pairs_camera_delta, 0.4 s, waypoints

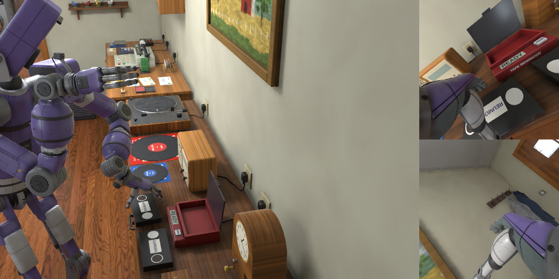R -226 -186 1081, 90 -19 40, 43 13 -89, 96, tips 15 -12 123, 21 106 124, 4 106 125, -13 107 122. L -271 267 1634, 1 88 47, -95 16 -28, 96, tips 15 21 118, 21 -115 119, 4 -115 121, -13 -115 117. Camera 1024, -1 -89 -46

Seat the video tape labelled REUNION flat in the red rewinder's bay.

R: position x=+0 y=+0 z=+0 | L: position x=+0 y=+16 z=+9 rotation rx=-0.1 ry=+0.0 rz=+0.1 thumb thumb_x=+0 thumb_y=-3 thumb_z=+1 index index_x=+0 index_y=+2 index_z=+1 middle middle_x=+0 middle_y=+2 middle_z=+0 ring ring_x=+0 ring_y=+1 ring_z=+0
